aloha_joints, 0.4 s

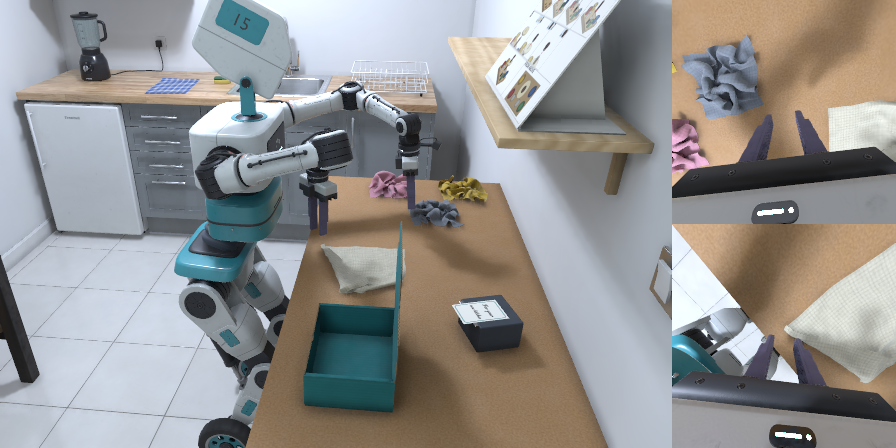R joints 109 7 -105 122 100 -70 64, 261 12 873, 0 0 -100, 73 -68 0, 36. L joints 103 31 -103 85 97 -82 55, 544 158 914, 10 0 -100, 3 -100 0, 42. Torso joints 312. Base. Camera 515 -1454 1673, -12 88 -47, 99 14 0
[1.794, 0.533, -1.793, 1.479, 1.691, -1.428, 0.960, 0.33, 1.901, 0.118, -1.833, 2.129, 1.749, -1.216, 1.111, 0.28, 0.312, 0.000, 0.000, 0.000]

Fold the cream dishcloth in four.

[1.775, 0.395, -1.800, 1.425, 1.736, -1.426, 1.037, 0.33, 1.921, 0.126, -1.838, 2.115, 1.773, -1.209, 1.398, 0.28, 0.311, 0.000, 0.000, 0.000]
